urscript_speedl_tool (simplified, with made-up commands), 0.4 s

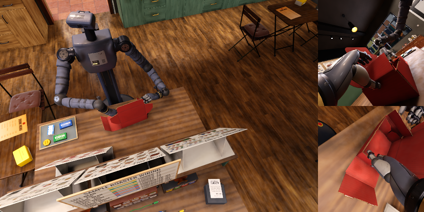R -404 1315 778, -24 95 -20, 89 30 35, 0, tips 64 95 79, 23 80 105, 5 84 111, -13 78 106, -32 69 91. L -147 1267 894, -68 46 -56, 42 88 21, 79, tips 15 4 124, 21 -92 126, 4 -87 125, -13 -88 122, -27 -85 109. Base. Camera 1382, -1 82 57, 100 1 0

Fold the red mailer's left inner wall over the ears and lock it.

right: speedl(in_tool([0.000, 0.000, 0.000, 0.00, 0.00, 0.00]), a=5)
right: rq_move(255)
right: set_thumb([0.000, 0.000, 0.000])
right: set_index([0.000, 0.000, 0.000])
right: set_middle([0.000, 0.000, 0.000])
right: set_ring([0.001, -0.002, -0.002])
right: set_little([0.000, 0.000, 0.000])
left: speedl(in_tool([-0.001, 0.035, 0.031, -0.18, -0.10, 0.05]), a=5)
left: rq_move(83)
left: set_thumb([0.000, 0.000, 0.000])
left: set_index([0.000, 0.033, 0.001])
left: set_middle([0.000, 0.039, 0.000])
left: set_ring([0.000, 0.039, 0.000])
left: set_little([0.000, 0.029, 0.000])
set_base([0.000, 0.000, 0.000])
